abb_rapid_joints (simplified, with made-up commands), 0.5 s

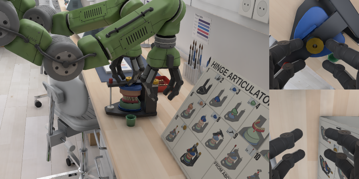R joints -6 -11 53 76 105 164 110, 474 -155 1014, 0 0 -100, 100 2 0, 32, tips 19 -24 146, 18 24 147, -18 23 146, -18 -23 147. L joints -23 -25 70 63 126 140 -76, 425 48 985, -1 0 -100, 70 -71 0, 32, tips 19 24 147, 18 -24 147, -18 -21 146, -18 21 147. Torso joints 834. Base. Camera 150 -924 1396, 27 87 -41, 96 -28 4
T_ROB_R: MoveAbsJ [-6.2,-10.6,52.8,75.8,105.5,164.4,110.5], v10, fine, tool0;
T_ROB_R: g_MoveTo 31.8;
T_ROB_R: Set_thumb [18.6,-24.0,146.5];
T_ROB_R: Set_index [18.4,23.8,147.0];
T_ROB_R: Set_middle [-18.4,23.4,146.2];
T_ROB_R: Set_ring [-18.4,-23.2,146.6];
T_ROB_L: MoveAbsJ [-23.5,-24.9,70.1,63.3,126.5,139.5,-75.7], v10, fine, tool0;
T_ROB_L: g_MoveTo 32.3;
T_ROB_L: Set_thumb [18.8,24.0,146.8];
T_ROB_L: Set_index [18.4,-24.3,146.8];
T_ROB_L: Set_middle [-18.4,-21.4,146.0];
T_ROB_L: Set_ring [-18.4,21.5,146.5];
Set_torso [834.0];
Set_base [0.0,0.0,0.0];

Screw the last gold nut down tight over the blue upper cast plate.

T_ROB_R: MoveAbsJ [-6.2,-10.6,52.9,75.8,105.5,164.4,110.4], v10, fine, tool0;
T_ROB_R: g_MoveTo 32.2;
T_ROB_R: Set_thumb [17.8,-23.9,146.2];
T_ROB_R: Set_index [18.4,24.6,147.0];
T_ROB_R: Set_middle [-18.4,23.6,146.2];
T_ROB_R: Set_ring [-18.4,-23.0,145.9];
T_ROB_L: MoveAbsJ [-22.9,-14.1,55.5,70.9,120.9,147.0,-14.6], v150, fine, tool0;
T_ROB_L: g_MoveTo 31.2;
T_ROB_L: Set_thumb [18.8,24.4,147.1];
T_ROB_L: Set_index [18.4,-23.5,146.8];
T_ROB_L: Set_middle [-18.4,-22.9,146.7];
T_ROB_L: Set_ring [-18.4,23.5,146.5];
Set_base [0.1,0.0,0.0];
